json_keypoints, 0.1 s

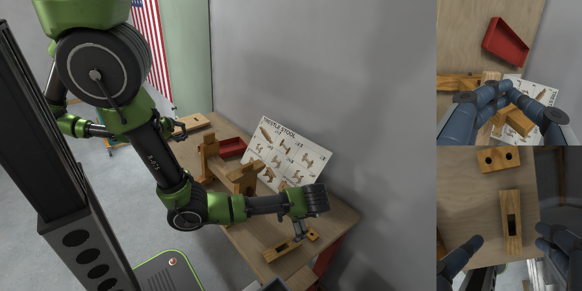R 486 -360 133, 6 -3 -100, -10 -99 3, 68, tips 0 -43 145, 12 42 147, -12 42 147. L 366 209 274, 74 13 -66, 64 16 75, 0, tips 0 4 144, 12 -4 146, -12 -4 146. Base. Camera 29 -636 833, 43 70 -57, 84 -54 -2
{"right": {"points": [479.0, -356.5, 253.2, 490.2, -316.6, 132.3, 481.6, -403.8, 134.5], "thumb": [0.0, -43.0, 145.5], "index": [11.5, 41.8, 146.7], "middle": [-11.5, 41.8, 146.7]}, "left": {"points": [277.4, 193.2, 353.8, 372.3, 210.9, 281.8, 359.4, 207.6, 266.8], "thumb": [0.0, 4.0, 144.2], "index": [11.5, -3.9, 146.0], "middle": [-11.5, -4.2, 145.9]}, "base": [0.0, 0.0, 0.000]}

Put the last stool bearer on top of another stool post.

{"right": {"points": [470.7, -366.1, 211.7, 475.9, -322.7, 91.5, 465.8, -410.4, 91.9], "thumb": [0.0, -42.8, 145.5], "index": [11.5, 41.5, 146.6], "middle": [-11.5, 41.5, 146.7]}, "left": {"points": [277.1, 193.5, 353.7, 372.1, 211.2, 281.8, 359.3, 207.9, 266.8], "thumb": [0.0, 3.7, 143.6], "index": [11.5, -3.2, 145.8], "middle": [-11.5, -2.4, 145.3]}}
